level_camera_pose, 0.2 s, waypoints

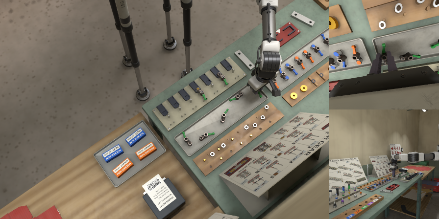R 302 1340 620, 0 100 0, -80 0 -60, 16. Base. Camera 2236, -5 93 37, 100 5 0
R575835405500600500420500440016 B500500500

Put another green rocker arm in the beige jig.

R570829411499600500420500440009
